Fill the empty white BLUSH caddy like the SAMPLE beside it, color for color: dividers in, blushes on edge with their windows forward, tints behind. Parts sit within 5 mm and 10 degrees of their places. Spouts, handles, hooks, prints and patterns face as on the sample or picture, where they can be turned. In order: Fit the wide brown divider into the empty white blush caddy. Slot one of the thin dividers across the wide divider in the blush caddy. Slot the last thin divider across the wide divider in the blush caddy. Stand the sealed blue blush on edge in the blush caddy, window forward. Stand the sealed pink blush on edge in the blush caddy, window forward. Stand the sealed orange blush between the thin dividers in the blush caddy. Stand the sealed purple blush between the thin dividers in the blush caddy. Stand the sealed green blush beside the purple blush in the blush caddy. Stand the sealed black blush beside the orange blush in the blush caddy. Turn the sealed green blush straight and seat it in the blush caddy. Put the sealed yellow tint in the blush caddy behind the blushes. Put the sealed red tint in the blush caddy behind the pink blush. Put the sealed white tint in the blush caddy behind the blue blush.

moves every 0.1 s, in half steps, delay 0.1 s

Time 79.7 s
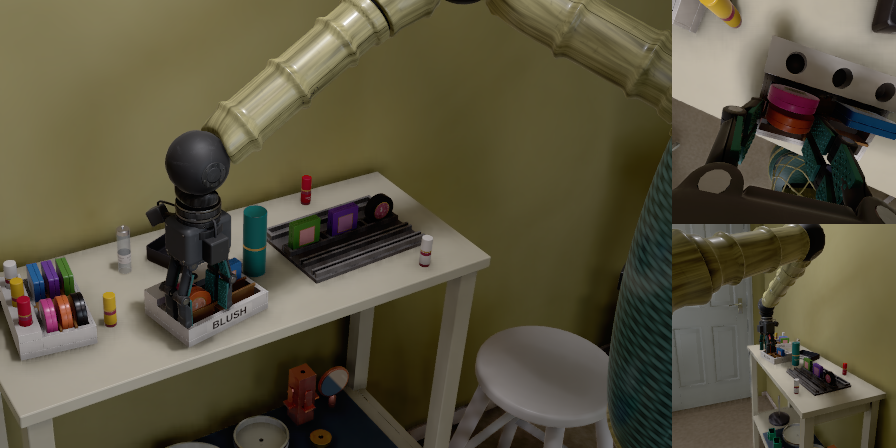C532 R463725557500600499572501569060e552612614

hold
hold
hold
hold
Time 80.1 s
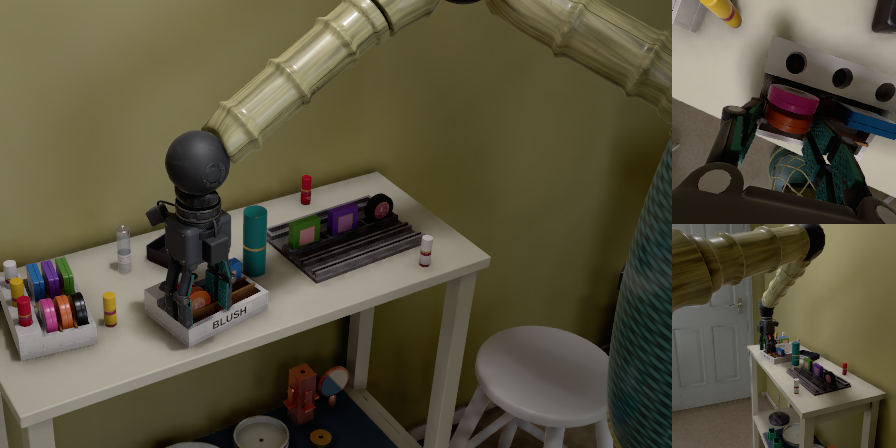C532 R463725557500600499572501569060e552612614

hold
hold
hold
hold
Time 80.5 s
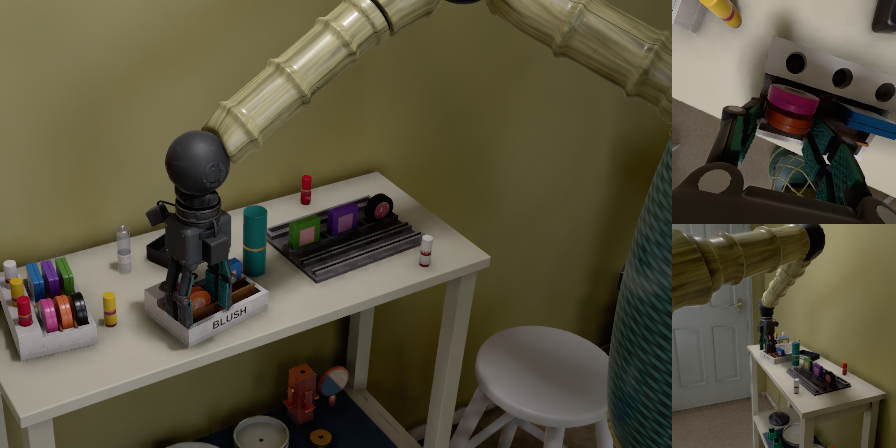C532 R463725557500600499572501569060e552612614

hold
hold
hold
hold
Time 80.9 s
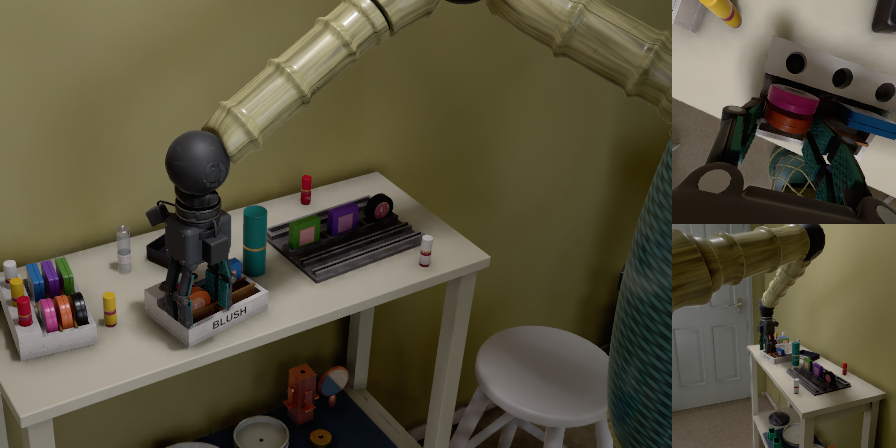C532 R463725557500600499572501569060e552612614

hold
hold
hold
hold
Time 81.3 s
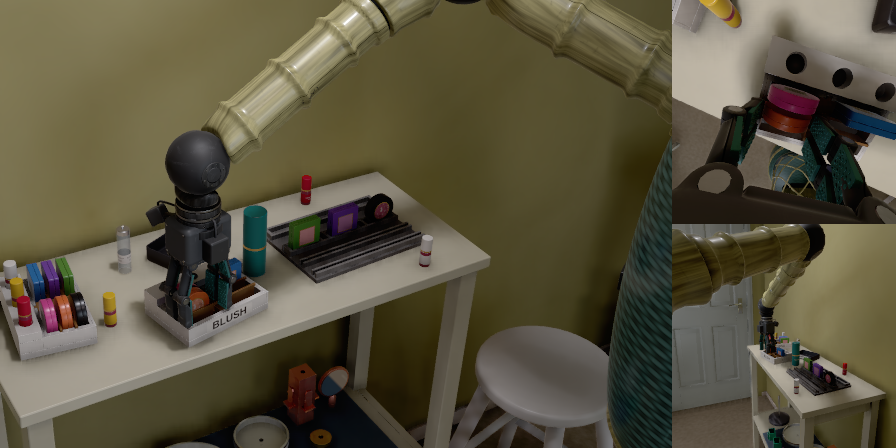C532 R463725557500600499572501569060e552612614

hold
hold
hold
hold
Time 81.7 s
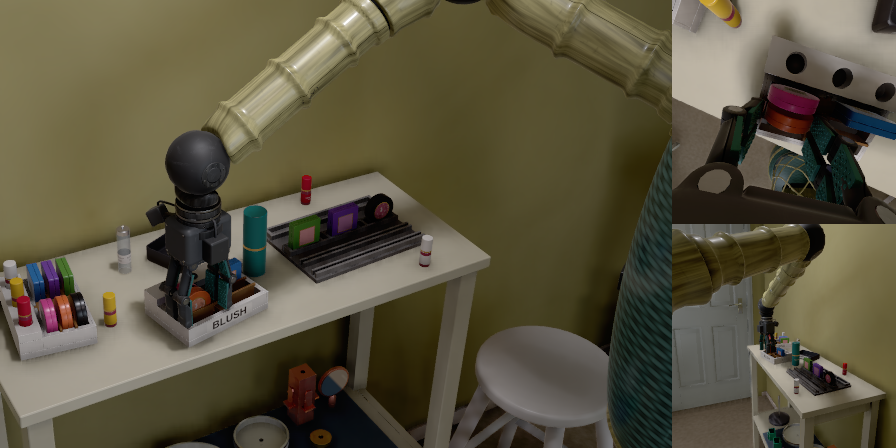C532 R463725557500600499572501569060e552612614

hold
hold
hold
R500486500
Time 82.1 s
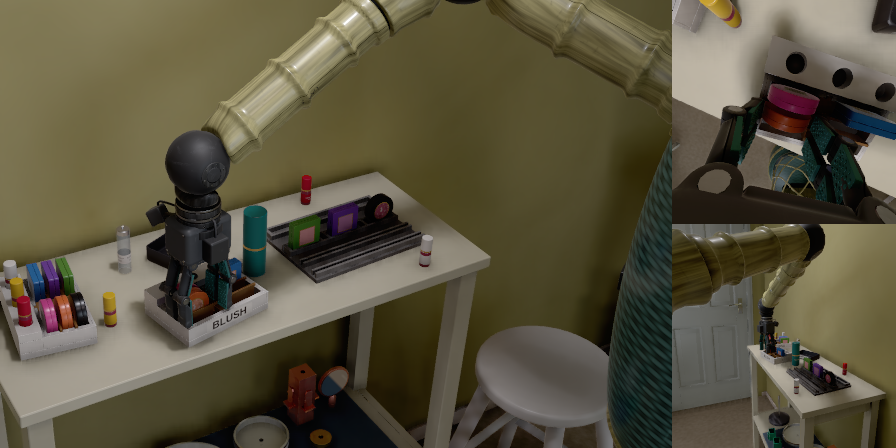C532 R463725557500600499572501569060e552612614

R502472501
R510456506
R522450514500502500500
R546456532
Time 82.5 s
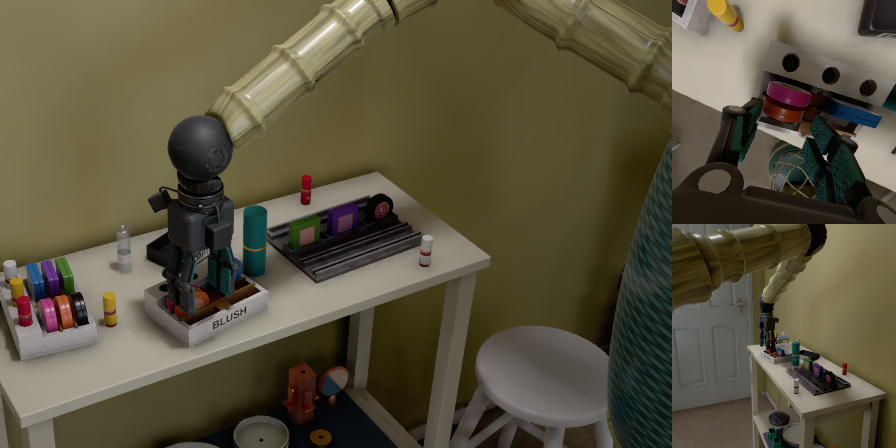C532 R464718558499600500572501569060e554608615

R570470548500504500503
R581484560
R584494565500504497500
R580500567500506497500
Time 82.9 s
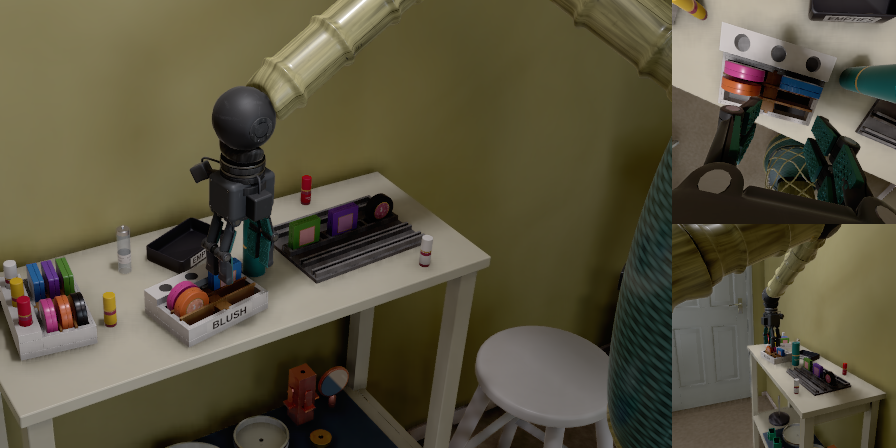C532 R479712569499600500574501567063e566599626

R576500571501506498500
R573500577501506498500
R569500579498506499500
R564500582498506499500
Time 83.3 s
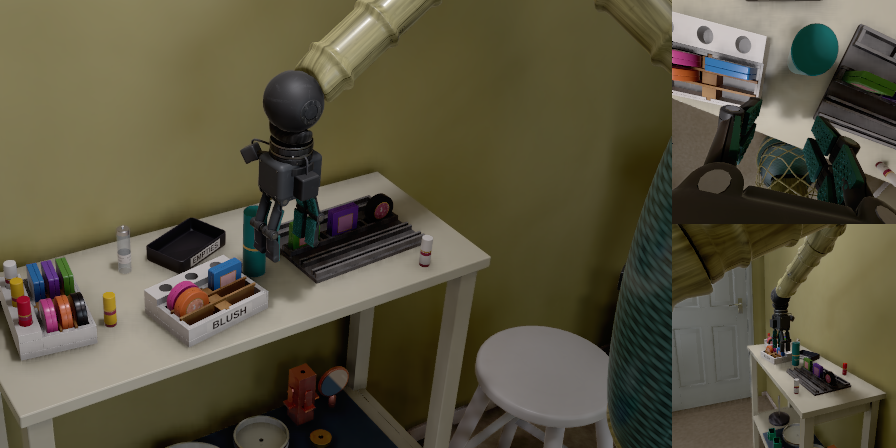C532 R493712583499600500576501564063e581594639

R561500585501506498500
R557498587501504498500
R554500587501504498500e576510550
R549504587501506498500e573514547
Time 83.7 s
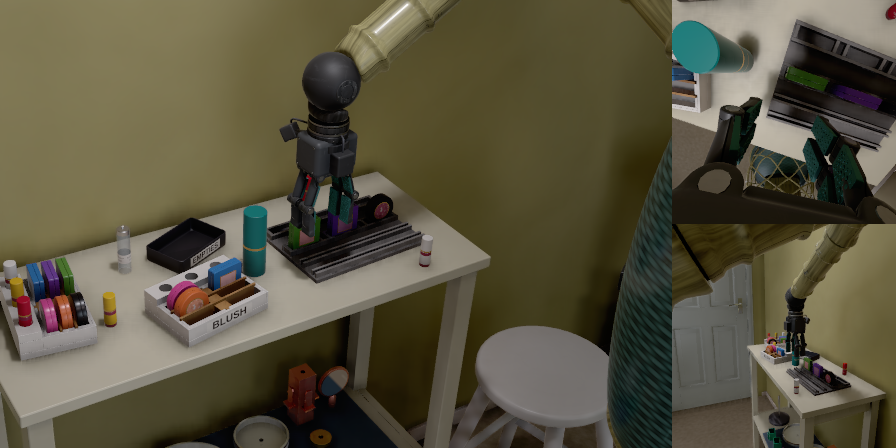C532 R508712603499600499579501561063e598593651

R544506583e565510538
R536508568500504500500
R526510552
R518512534
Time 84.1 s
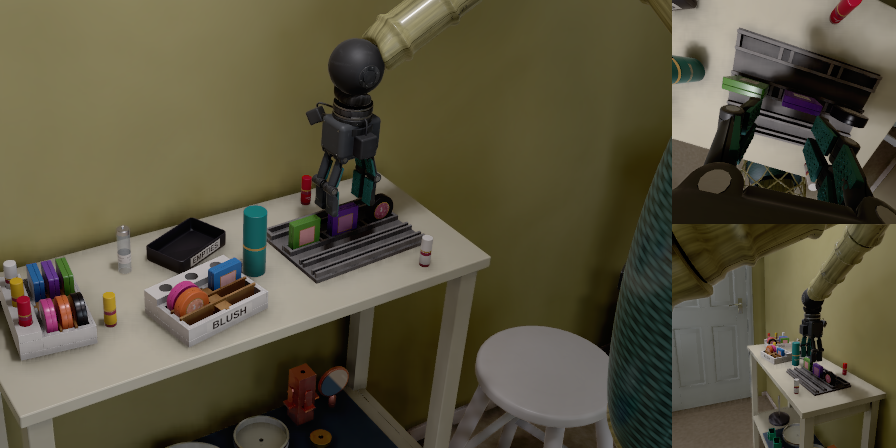C532 R517714620499600499581502558063e613596660

R510512519501500498500
hold
R500502500
hold
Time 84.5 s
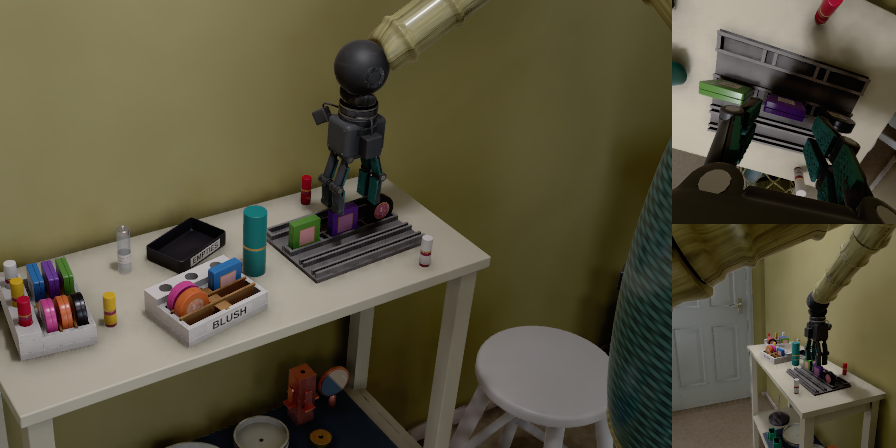C532 R519716624499600500581501558063e616598662

hold
R500508497
R498520496
R498530496
R498532499500498500500
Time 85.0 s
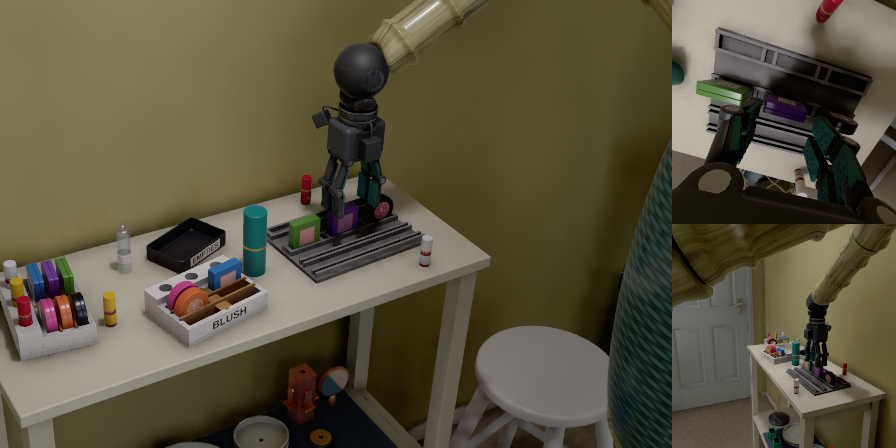C532 R519718624499600500581501558063e615599662

R498526499
R500516497
R501506498
R500502500
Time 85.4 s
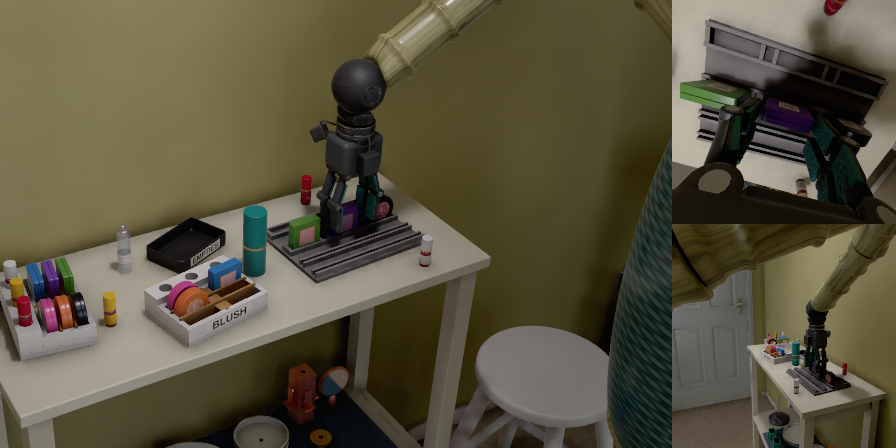C532 R519724623500600500581501559063e612601662

hold
R498500499500500500488
hold
R501498498
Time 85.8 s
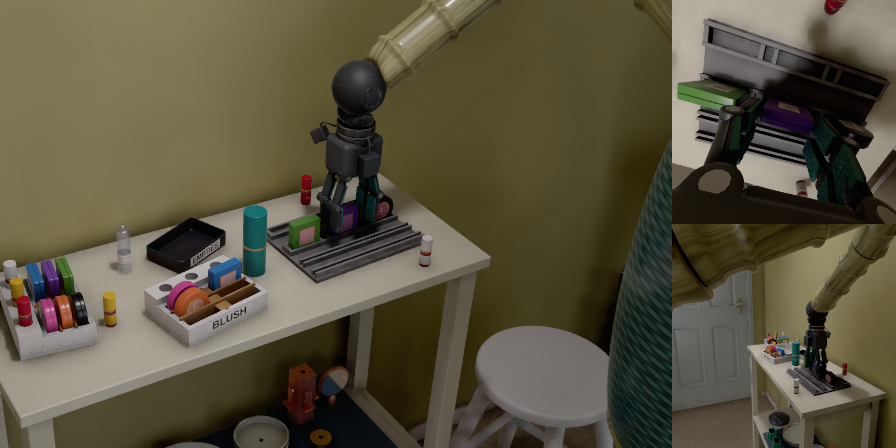C532 R519724624499600500581501559058e612601662

hold
hold
R500500500500500500497
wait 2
R498484499
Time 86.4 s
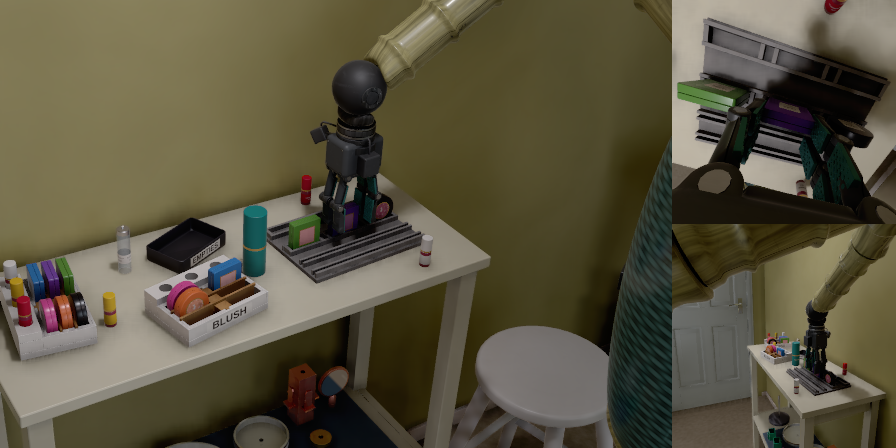C532 R519724624499600500581501559053e612601662

R500468497
R496446489
R491432477
R481428455500496500500
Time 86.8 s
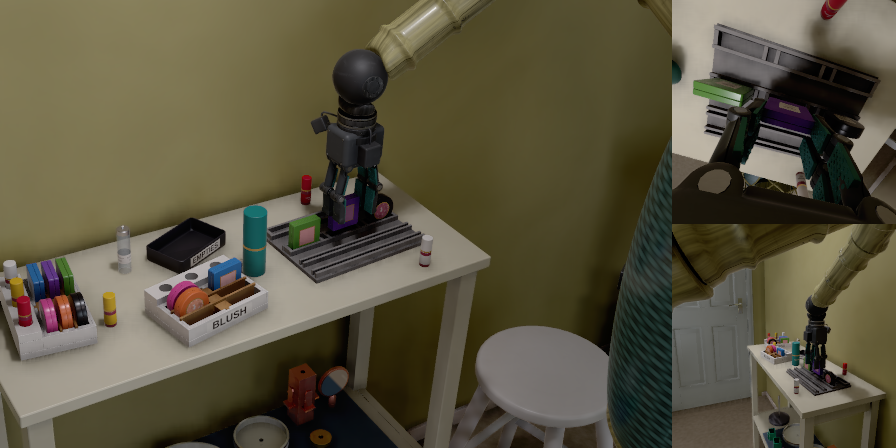C532 R519718623499600500581501559053e614598661

R473434434500494500500
R463454420501494498500
R455476411501494498500
R450492409498494499500
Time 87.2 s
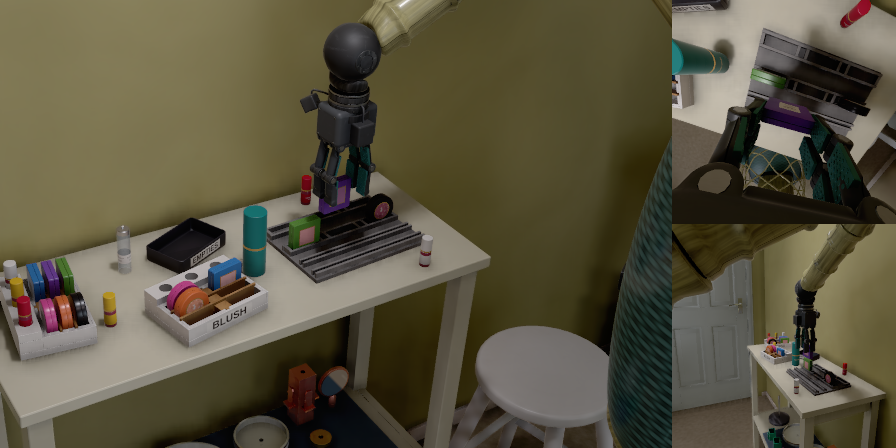C532 R513704610499600500579501562053e609590655

R446498410497494500500
R439500415499494502500
R432500420500494500500
R425500424500496500500
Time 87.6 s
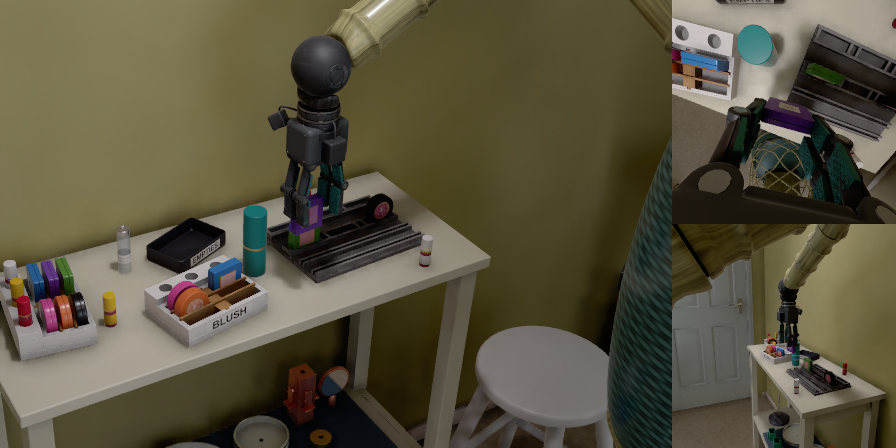C532 R501703591500600500576501565053e593589644

R422502432499496502500
R422512443499494502500
R429526454
R448540468500498503500
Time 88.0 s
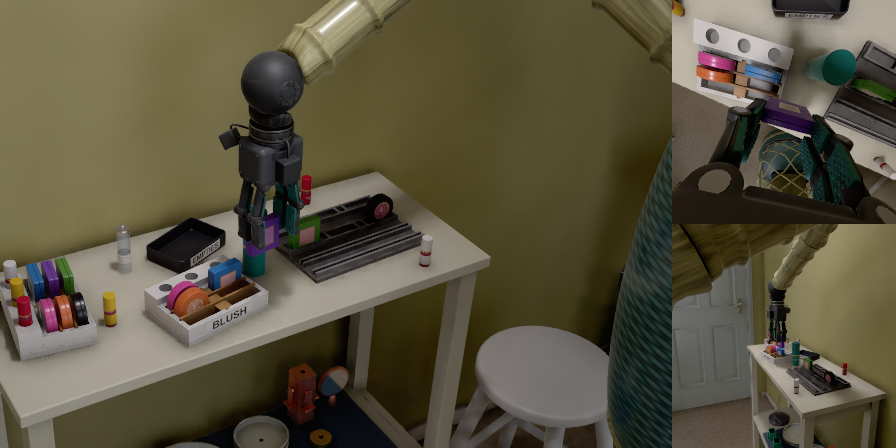C532 R487703577500600499574500568053e576593632

R472546484500498503500
R491538495
R497526500
R500514500
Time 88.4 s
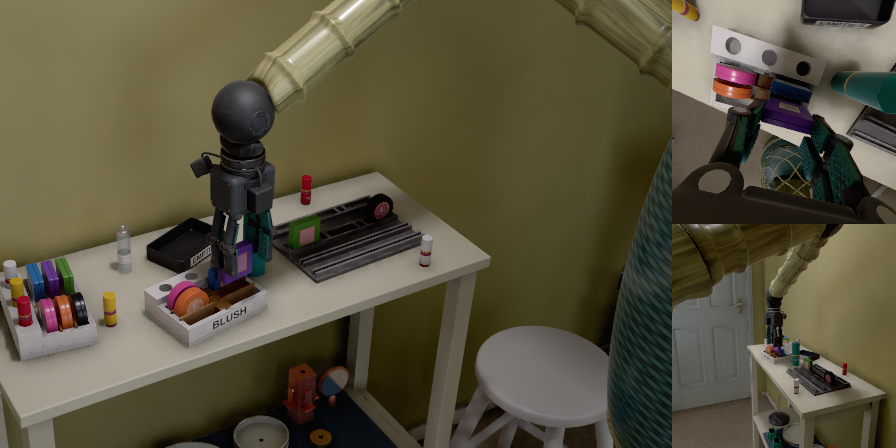C532 R477712571500600499572500569053e567599627

hold
hold
hold
hold
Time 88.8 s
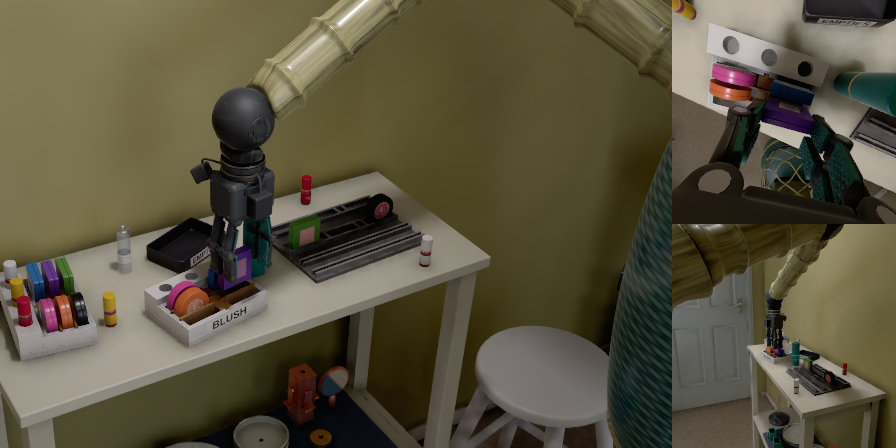C532 R477714571500600499572501569053e567600627

R500506500
R500512500
R498512499
R498508499
